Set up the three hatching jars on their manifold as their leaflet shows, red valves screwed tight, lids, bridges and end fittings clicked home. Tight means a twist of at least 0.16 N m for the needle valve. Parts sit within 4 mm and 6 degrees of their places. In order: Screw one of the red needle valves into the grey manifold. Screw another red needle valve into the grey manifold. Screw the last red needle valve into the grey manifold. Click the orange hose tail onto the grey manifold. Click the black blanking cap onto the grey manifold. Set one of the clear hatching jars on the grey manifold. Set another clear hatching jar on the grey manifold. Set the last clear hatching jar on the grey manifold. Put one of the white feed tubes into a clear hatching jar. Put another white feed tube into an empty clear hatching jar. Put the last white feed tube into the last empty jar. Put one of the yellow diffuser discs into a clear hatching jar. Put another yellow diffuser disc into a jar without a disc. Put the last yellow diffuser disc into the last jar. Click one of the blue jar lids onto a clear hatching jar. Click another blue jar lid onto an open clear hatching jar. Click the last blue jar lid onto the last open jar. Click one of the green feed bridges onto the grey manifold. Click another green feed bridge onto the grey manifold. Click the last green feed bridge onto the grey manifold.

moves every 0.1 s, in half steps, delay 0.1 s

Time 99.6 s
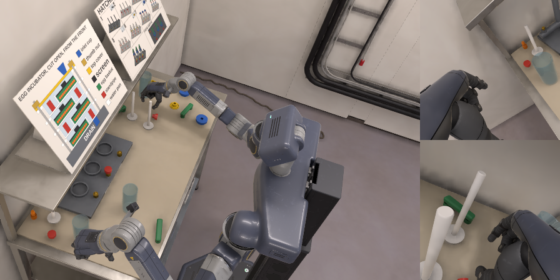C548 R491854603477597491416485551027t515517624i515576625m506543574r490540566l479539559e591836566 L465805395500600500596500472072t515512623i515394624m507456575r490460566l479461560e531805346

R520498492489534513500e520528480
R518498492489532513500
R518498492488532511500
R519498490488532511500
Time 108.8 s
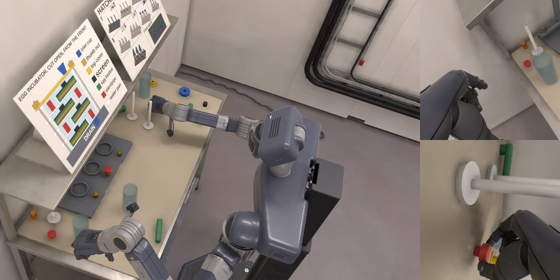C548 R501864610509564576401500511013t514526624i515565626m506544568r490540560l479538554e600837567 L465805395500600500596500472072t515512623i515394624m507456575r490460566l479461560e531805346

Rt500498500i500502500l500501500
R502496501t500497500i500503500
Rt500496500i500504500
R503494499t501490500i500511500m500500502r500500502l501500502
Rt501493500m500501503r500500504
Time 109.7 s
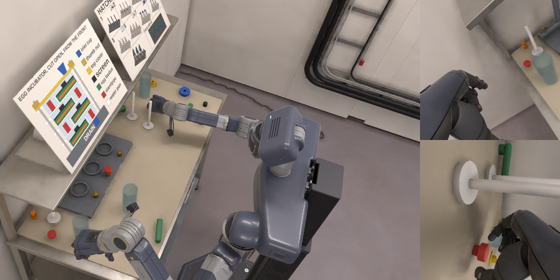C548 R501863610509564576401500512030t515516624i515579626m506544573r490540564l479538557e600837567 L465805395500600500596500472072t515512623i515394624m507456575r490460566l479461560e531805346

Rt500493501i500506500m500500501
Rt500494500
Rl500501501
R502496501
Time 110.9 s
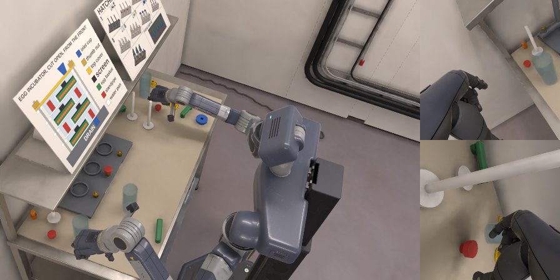C548 R502857611508585553402496520040t515509624i515584626m506544574r490540566l478539559e599832570 L465805395500600500596500472072t515512623i515394624m507456575r490460566l479461560e531805346

R503496503466510511500
R501494503466508511500
R501492503466508511500
R502492501467510509500
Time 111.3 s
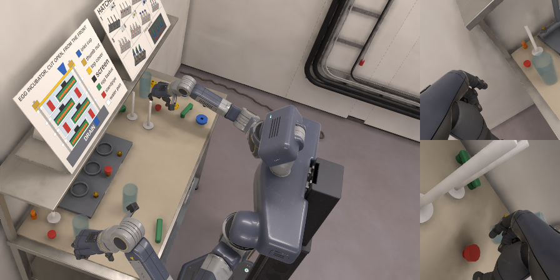C548 R502856611503596529404495528040t515509624i515584626m506544574r490540566l478539559e598830571 L465805395500600500596500472072t515512623i515394624m507456575r490460566l479461560e531805346

R504494501468508508500
R502492501471508509500
R502494501478506507500
R502496501485504505500
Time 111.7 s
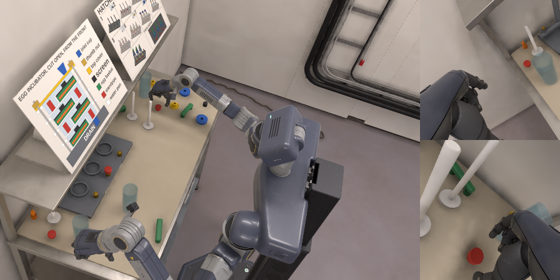C548 R502855610498600506406496535040t515509624i515584626m506544574r490540566l478539559e596829571 L465805395500600500596500472072t515512623i515394624m507456575r490460566l479461560e531805346

hold
R503498499
R503498499500500500500
hold
Rt500505500i500497500
Rt500506500i500496500
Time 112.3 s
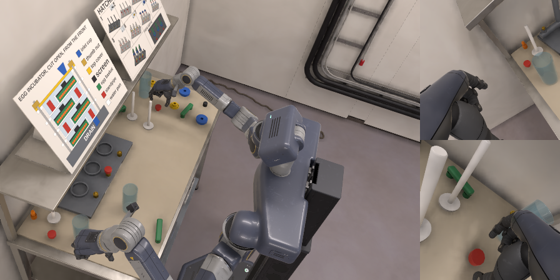C548 R502855610497600501407496536040t515509624i515584626m506544574r490540566l478539559e596829571 L465805395500600500596500472072t515512623i515394624m507456575r490460566l479461560e531805346

Ri500496500
Rt500504500i500496500
Rt500503500i500495500
Rt500503500i500495500
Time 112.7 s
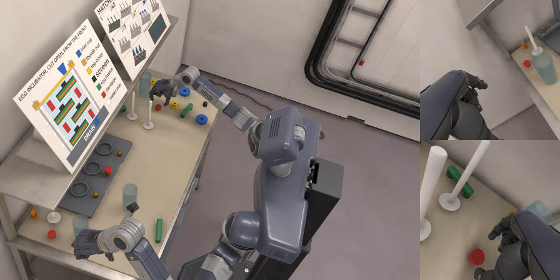C548 R502855610497600502407496536032t515515624i515580626m506544574r490540566l478539559e596829571 L465805395500600500596500472072t515512623i515394624m507456575r490460566l479461560e531805346

Rt500501500i500498500
Rt500505500i500494499m500500499r500500499
Rt500501500i500501500m500500501r499500500
Ri500501500m500500501r499500500
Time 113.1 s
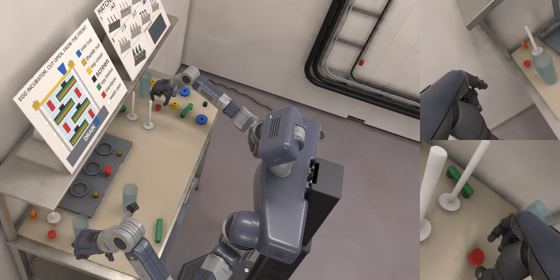C548 R502855610497600502407496536026t515518624i515575625m506544574r490540566l478539559e596829571 L465805395500600500596500472072t515512623i515394624m507456575r490460566l479461560e531805346

R503502499t500498500m500500501r500500501
R503518499
R502536501e504510495
R502542501
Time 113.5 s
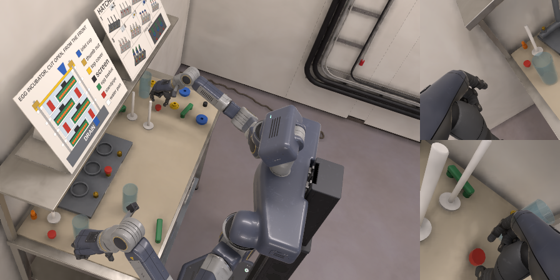C548 R502857610497600502407496536027t515518624i515576625m506544575r490540566l478539560e596830571 L465805395500600500596500472072t515512623i515394624m507456575r490460566l479461560e531805346

R502534501
R503518499500500500500
hold
R501500498
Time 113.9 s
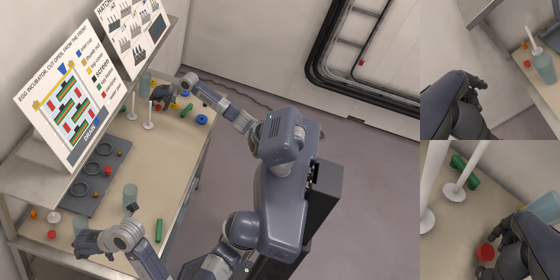C548 R502864610497600501407497536027t515517624i515576625m506544575r490540566l478539560e596833570 L465805395500600500596500472072t515512623i515394624m507456575r490460566l479461560e531805346

hold
Rt500505500i500496500
Ri500495500
Rt500505500i500495500
Rt500504500i500495500
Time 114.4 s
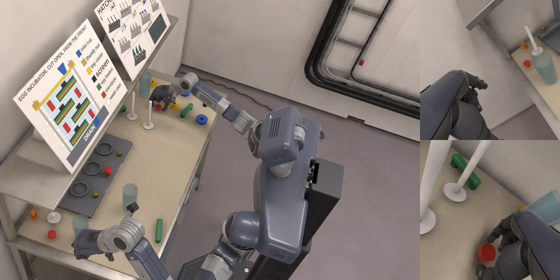C548 R502864610497600501407497536022t515521624i515573626m506543575r490540566l478539560e596833570 L465805395500600500596500472072t515512623i515394624m507456575r490460566l479461560e531805346

Rt500504500i500495500
Rt500504500i500494500
Rt500504500i500494500
Rt500499500i500499500
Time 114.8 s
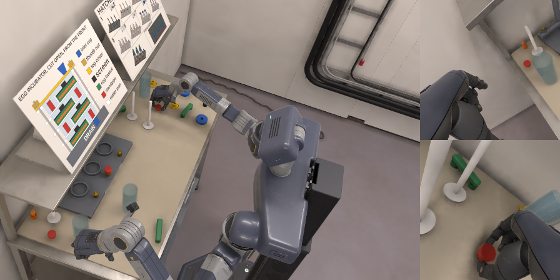C548 R502864610497600501407497536015t515525624i515568626m506543575r490540566l478539560e596833570 L465805395500600500596500472072t515512623i515394624m507456575r490460566l479461560e531805346

Rt501507499i501493498m500500499r500500499l501500499
Rt501514496i502486495m500500497r500500497l501500497
Rt502520494i503482494
Rm500500497r500500497
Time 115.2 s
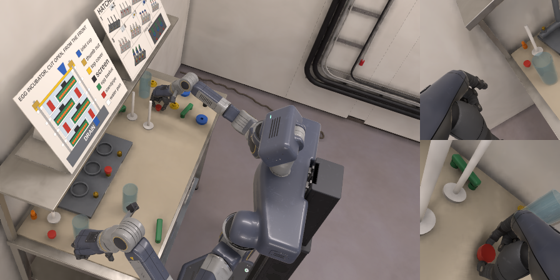C548 R502864610497600501407497536014t515526624i516565625m506544574r490540565l479539558e596833570 L465805395500600500596500472072t515512623i515394624m507456575r490460566l479461560e531805346

R503498499i502482495m500500497r500500497l501500498
Rm500500497r500500497l501500498
Ri502482494m500500497r500500497l500500498
Ri503481494m500500497l501499499
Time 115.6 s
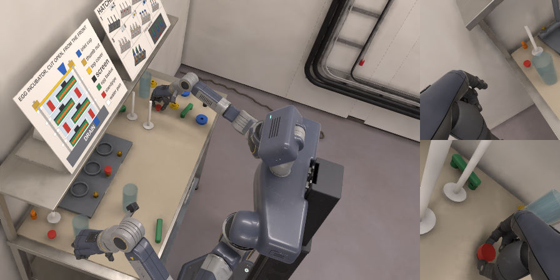C548 R502864610497600501407497536012t515527624i515566626m506544570r490540562l479539555e596833570 L465805395500600500596500472072t515512623i515394624m507456575r490460566l479461560e531805346

hold
hold
hold
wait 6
R503482499
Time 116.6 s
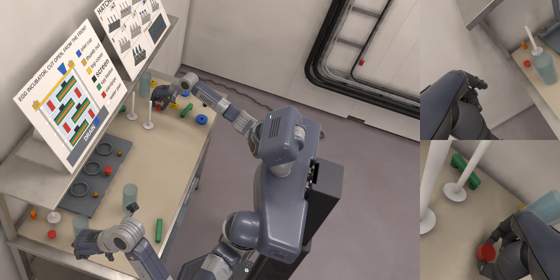C548 R502864610497600501407497536012t515527624i516566626m506544567r490540560l480539554e596833570 L465805395500600500596500472072t515512623i515394624m507456575r490460566l479461560e531805346

R503466499
R505466491
R510474478499498502500
R519484458499496502500
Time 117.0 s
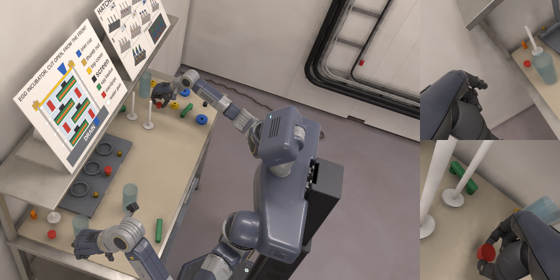C548 R502859609497600501407496536012t515527624i516566626m506544567r490540560l480539554e596831571 L465805395500600500596500472072t515512623i515394624m507456575r490460566l479461560e531805346

R526488439501494503500
R530488422501492503500e536528481
R532486411501490503500e537528479
R525486407499490502500e527526478
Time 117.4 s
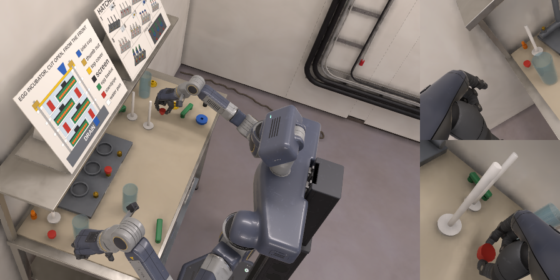C548 R508856595494600502405494532012t515527624i516566626m506544567r490540560l480539554e603836568 L465805395500600500596500472072t515512623i515394624m507456575r490460566l479461560e531805346

R516488408499490502500e516524480
R499488413499490502500e500514487
R483490417499490502500e482506496
R463488419500488500500e462496506
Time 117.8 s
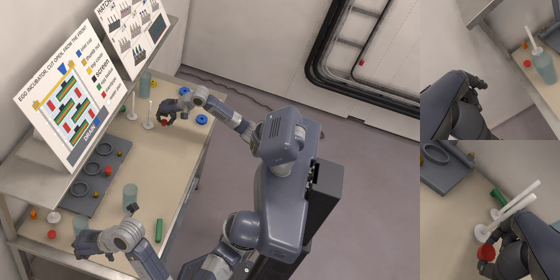C548 R509853576492600502403492525012t515527624i516566626m506544567r490540560l480539554e607841563 L465805395500600500596500472072t515512623i515394624m507456575r490460566l479461560e531805346

R449488418499488497500e445488510
R436488422499488497500e432480512
R430490428498488499500e426476510
R427490431498490499500e422474504
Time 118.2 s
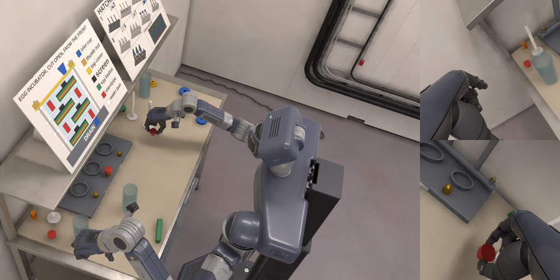C548 R497851558493600501401493516012t515527624i516566626m506544567r490540560l480539554e596839565 L465805395500600500596500472072t515512623i515394624m507456575r490460566l479461560e531805346

R425490435498490499500e420472499
R423494436498490499500e418470492
R424496439499490497500
R430498445498490499500
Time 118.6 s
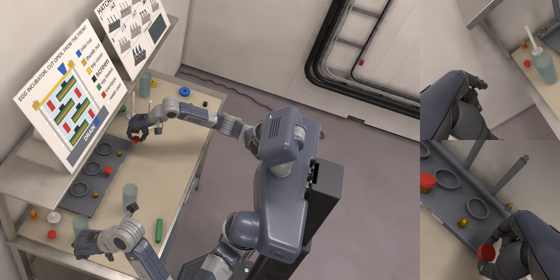C548 R480850544495600499400495508012t515527624i516566626m506544567r490540560l480539554e579833565 L465805395500600500596500472072t515512623i515394624m507456575r490460566l479461560e531805346

R441500451498492499500
R456500463
R468500476499496502500
R485502488
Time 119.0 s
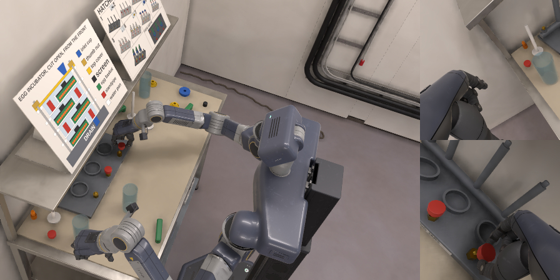C548 R468850534497600498400497503012t515527624i516566626m506544567r490540560l480539554e565828560 L465805394500600500596500472072t515512623i515394624m507456575r490460566l479461560e531805346

hold
hold
R504498501
hold
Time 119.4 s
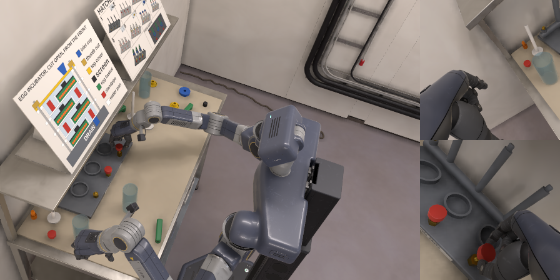C548 R467850533496600498400496502012t515527624i516566626m506544567r490540560l480539554e564828559 L465805395500600500596500472072t515512623i515394624m507456575r490460566l479461560e531805346

hold
R503504503502500501500
R505510504504500501500
R506512502
R504510501
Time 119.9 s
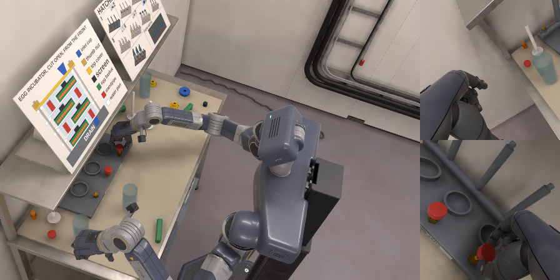C548 R467852534496600500400496502012t515527624i516566626m506544567r490540560l480539554e564828559 L465805395500600500596500472072t515512623i515394624m507456575r490460566l479461560e531805346

R504508501
R502508501
R502506501
R502506501
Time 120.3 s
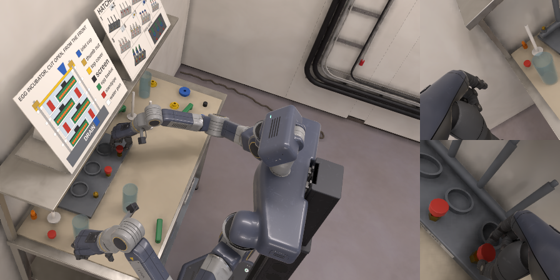C548 R467854534496600500400496502012t515527624i516566626m506544567r490540560l480539554e565830559 L465805395500600500596500472072t515512623i515394624m507456575r490460566l479461560e531805346

R504506501
R504504501
hold
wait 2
Rt501513496i502486496l500499500
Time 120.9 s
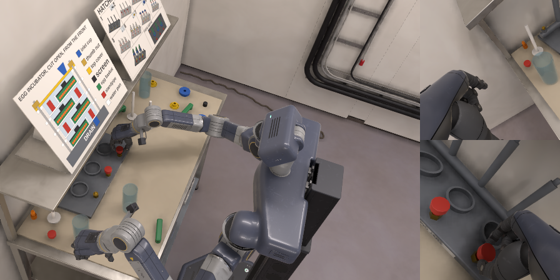C548 R467855534495600500400495502012t516527624i516566626m506544567r490540560l480539554e566830559 L465805394500600500596500472072t515512623i515394624m507456575r490460566l479461560e531805346

R503498499t500505499i500495499l500499500
R501498485t500499500i500501500l500501500e492494499
R504498472t500498500i500502500l500501500e491496497
R516498474500500500500t501498500i500502500e501504498
R526500492i500503500m500500501r500500501l500500501e514508503
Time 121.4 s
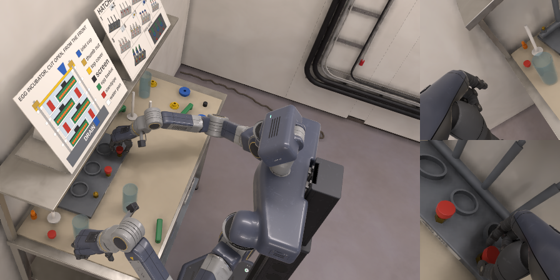C548 R468855530496600500400496502015t515526624i516567626m506544567r490540560l479539554e565830559 L465805395500600500596500472072t515512623i515394624m507456575r490460566l479461560e531805346

R519500517m500500504r500500503l500500503
R506500536m500500505
R505500551i499498499m500500503
R507500558r500500502
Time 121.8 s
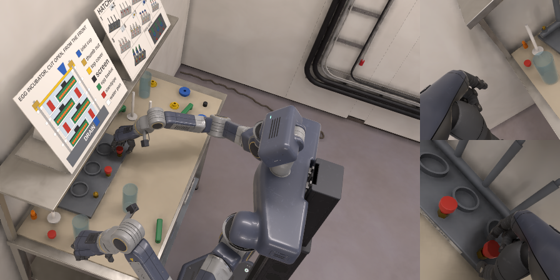C548 R470855533495600500400495502020t515524624i517576626m506544571r490540562l479539557e567831559 L465805394500600500596500472072t515512623i515394624m507456575r490460566l479461560e531805345

R482498534i499491498r500500501
R454494498i500494499
R463496472i500499500m500500502r500500501l500500501
R489498460r500500502l500500502
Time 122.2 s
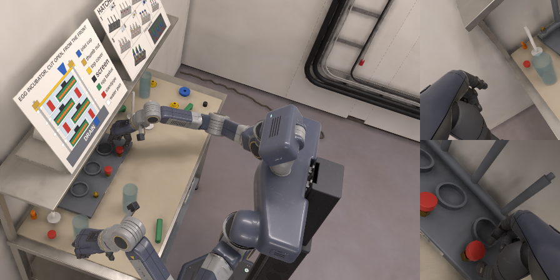C548 R464855538496600500400496503018t515523624i515569625m506543571r490540564l479539557e565829559 L465805395500600500596500472072t515512623i515394624m507456575r490460566l479461560e531805346

R498498451e484498490
R500498447t508505500m500500501e484498490
R523500470t510510500e508510501
R549504500t505508500e538522513
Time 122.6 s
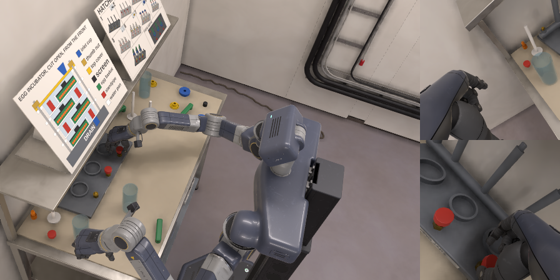C548 R464854529496600500400496502020t515521624i515570625m507543573r490540565l478539559e561828557 L465805395500600500596500472072t515512623i515394624m507456575r490460566l479461560e531805346

R541502527t500501500
R516498540t498499500m500500501
R507498551
R505500557
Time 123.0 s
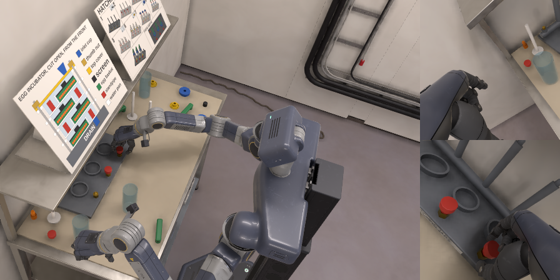C548 R470855533495600500400495502020t516524624i516576626m507543574r490540565l478539559e567831560 L465805394500600500596500472072t515512623i515394624m507456575r490460566l479461560e531805345

R482498532i499491499
R454496498i499494499
R463496472i500499500
R488498462
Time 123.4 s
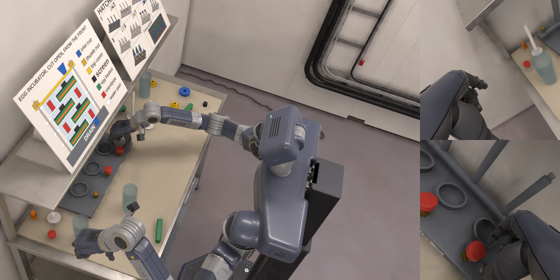C548 R464855538496600500400496503018t515523624i515569625m507543574r490540565l478539559e565829560 L465805395500600500596500472072t515512623i515394624m507456575r490460566l479461560e531805346

R498498451e486496491
R500498447t507505500i500501500
R524500468t510510500
R551504501t506509499
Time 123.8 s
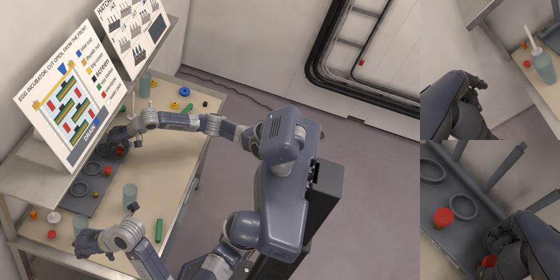C548 R464854529496600500400496502020t514521625i515570625m507543574r490540565l478539559e561828557 L465805395500600500596500472072t515512623i515394624m507456575r490460566l479461560e531805346

R541500529t501502500
R515498541t498499500
R507500551i499498500
R506500555i499494499
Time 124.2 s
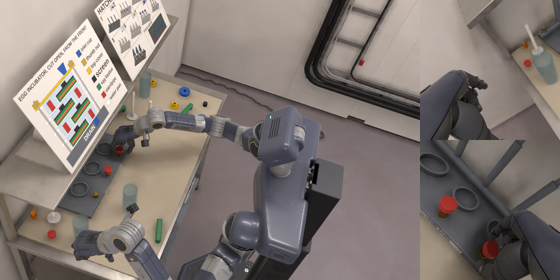C548 R470855533495600500400495502020t516525624i516577626m507543574r490540565l478539559e567831559 L465805394500600500596500472072t515512623i515394624m507456575r490460566l479461560e531805345

R481498529t499499500i499490499
R454496498e457472491
R463496474i500499500
R488498462
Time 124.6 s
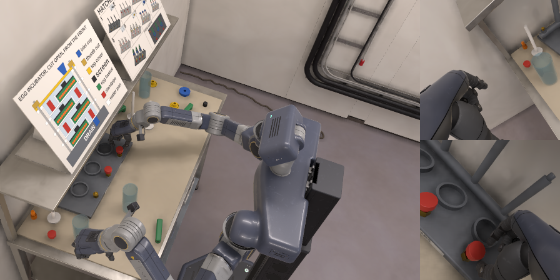C548 R464855538496600500400496503017t515523624i515568625m507543574r490540566l478539559e565828560 L465805395500600500596500472072t515512623i515394624m507456575r490460566l479461560e531805346

R498498451i501501500
R500498447t508505500i500501500
R524500468t510510500
R551504501t506510499
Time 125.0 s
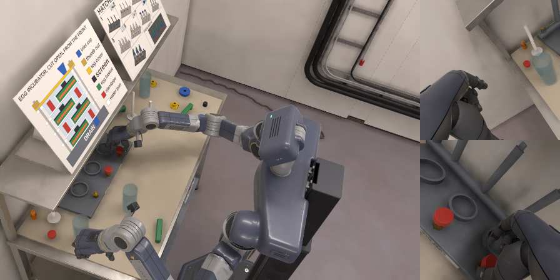C548 R464854529496600500400496502020t514521625i515569625m507543574r490540566l478539559e561828557 L465805395500600500596500472072t515512623i515394624m507456575r490460566l479461560e531805346

R541502527t501502500
R516498540t498499500
R507498551e514492515
R505500557i499494499e514490515
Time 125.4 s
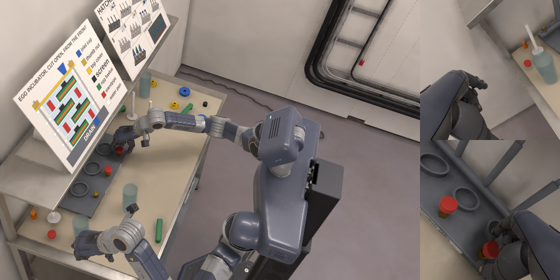C548 R470855533495600500400495502020t516525624i516577626m507543574r490540566l478539559e567832559 L465805394500600500596500472072t515512623i515394624m507456575r490460566l479461560e531805345

R480498531i499490499e487484502
R454496498
R465496473i500499500
R489498460
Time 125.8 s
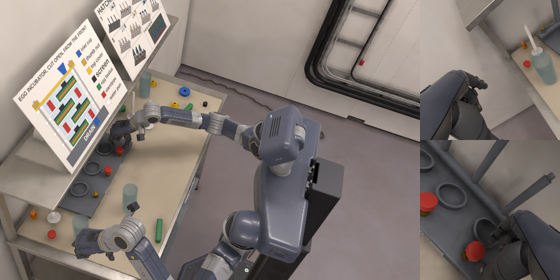C548 R464855538496600500400496503017t515523624i515568625m507543574r490540566l478539559e565828560 L465805395500600500596500472072t515512623i515394624m507456575r490460566l479461560e531805346

R498498451i501501500
R500498447t507505500i500501500
R524500468t510510500
R549502500e537518515
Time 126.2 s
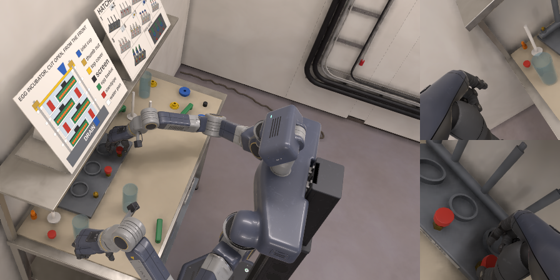C548 R464854529496600500400496502020t514521625i515569625m507543574r490540566l478539559e561828557 L465805395500600500596500472072t515512623i515394624m507456575r490460566l479461560e531805346

R539502529t501502500e536510519
R515500541t498499500
R507500551
R508500556
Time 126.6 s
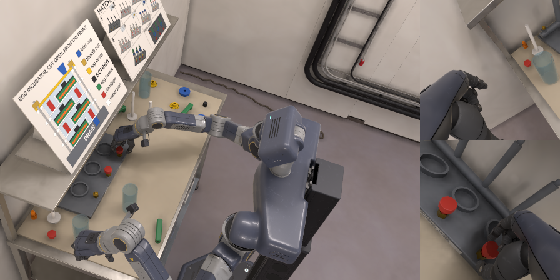C548 R470855533495600500400495502020t516525625i516576626m507543574r490540566l478539559e567831560 L465805394500600500596500472072t515512623i515394624m507456575r490460566l479461560e531805345

R483500530i500491499
R454496498
R463496472i500499500
R489498460
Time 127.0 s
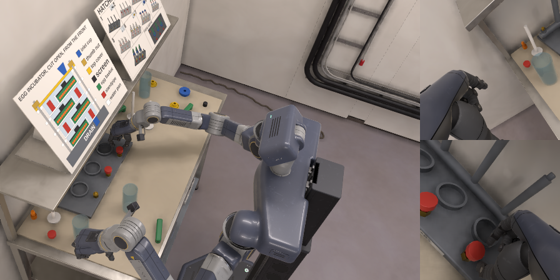C548 R464855538496600500400496503018t514523625i515569625m507543574r490540566l478539559e565829560 L465805395500600500596500472072t515512623i515394624m507456575r490460566l479461560e531805346

R498498451e484498490
R499498449t508505500
R523500470t510510499
R549502500t506509499
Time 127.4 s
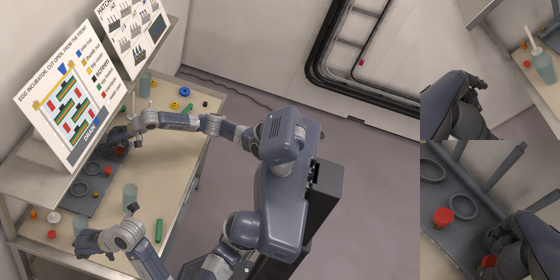C548 R464854529496600500400496502020t514521625i515569625m507543574r490540566l478539559e561828558 L465805395500600500596500472072t515512623i515394624m507456575r490460566l479461560e531805346

R541502527t500502500
R516500540t498499500
R507500551
R505500557
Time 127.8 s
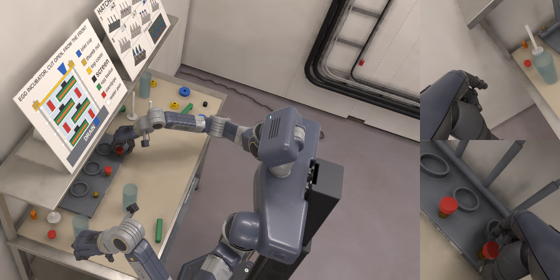C548 R470855533495600500400495502020t516525624i516576626m507543574r490540566l478539559e567831560 L465805394500600500596500472072t515512623i515394624m507456575r490460566l479461560e531805345

R482498532t499499500i499491499e488482504
R454496503e458470492
R461496490i500499500
hold
